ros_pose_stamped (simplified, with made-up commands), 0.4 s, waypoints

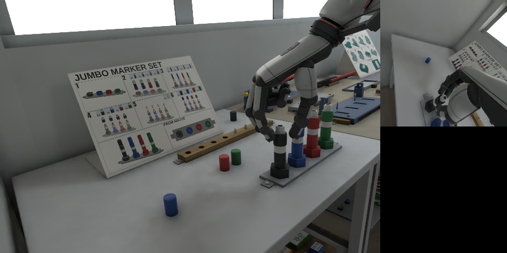R 456 174 965, 1 -1 -100, 60 80 0, 29, tips 21 42 177, 34 91 178, 9 91 177, -14 57 94, -30 56 85. Base. Camera 60 553 1167, 87 -37 -32, -42 -90 -10
pose: {position: {x: 0.4558, y: 0.1740, z: 0.9648}, orientation: {x: 0.315, y: 0.949, z: -0.003, w: 0.006}}
gripper: {position: 0.0286}
thumb: {thumb_x: 0.0208, thumb_y: 0.0415, thumb_z: 0.1766}
index: {index_x: 0.0339, index_y: 0.0914, index_z: 0.1780}
middle: {middle_x: 0.0091, middle_y: 0.0915, middle_z: 0.1774}
ring: {ring_x: -0.0138, ring_y: 0.0569, ring_z: 0.0940}
little: {little_x: -0.0300, little_y: 0.0560, little_z: 0.0847}
base: {forward: 0.0000, left: 0.0000, turn_left: 0.000}

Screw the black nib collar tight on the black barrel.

pose: {position: {x: 0.4573, y: 0.1730, z: 0.9607}, orientation: {x: 0.078, y: 0.997, z: 0.001, w: 0.001}}
gripper: {position: 0.0284}
thumb: {thumb_x: 0.0210, thumb_y: 0.0413, thumb_z: 0.1766}
index: {index_x: 0.0338, index_y: 0.0911, index_z: 0.1780}
middle: {middle_x: 0.0091, middle_y: 0.0916, middle_z: 0.1775}
ring: {ring_x: -0.0139, ring_y: 0.0570, ring_z: 0.0942}
little: {little_x: -0.0297, little_y: 0.0560, little_z: 0.0847}
base: {forward: 0.0001, left: 0.0001, turn_left: 0.000}
